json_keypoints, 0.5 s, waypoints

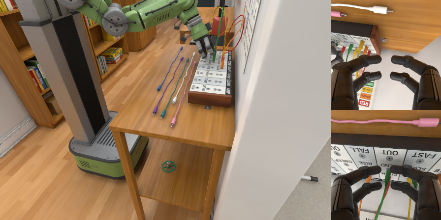R 635 53 833, 48 -14 -86, -1 99 -16, 14, tips 18 -15 131, 18 15 131, -18 17 131, -18 -16 130. L 572 264 873, 75 -13 -64, 4 99 -16, 16, tips 19 16 131, 18 -16 131, -18 -16 131, -18 16 130. Base. Camera 687 -801 1183, -25 75 -61, 96 28 -4
{"right": {"points": [577.0, 69.3, 936.8, 635.1, 36.0, 835.8, 634.9, 69.7, 830.4], "thumb": [18.1, -15.4, 131.0], "index": [18.4, 14.8, 130.8], "middle": [-18.4, 16.6, 130.6], "ring": [-18.4, -16.1, 130.5]}, "left": {"points": [481.0, 279.7, 950.0, 572.2, 281.7, 870.0, 570.9, 246.2, 875.8], "thumb": [18.6, 16.2, 130.5], "index": [18.4, -15.8, 130.6], "middle": [-18.4, -15.7, 130.7], "ring": [-18.4, 16.0, 130.4]}, "base": [0.0, 0.0, 0.000]}

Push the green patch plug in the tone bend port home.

{"right": {"points": [577.6, 63.7, 935.2, 638.0, 37.2, 833.3, 637.9, 72.7, 830.3], "thumb": [18.4, -15.5, 131.1], "index": [18.4, 16.1, 131.0], "middle": [-18.4, 16.3, 130.5], "ring": [-18.4, -16.0, 130.4]}, "left": {"points": [480.6, 279.6, 950.2, 571.9, 281.7, 870.2, 570.6, 246.1, 875.9], "index": [18.4, -16.2, 130.2], "middle": [-18.4, -15.7, 130.8], "ring": [-18.4, 16.7, 130.6]}, "base": [0.1, -0.1, 0.000]}
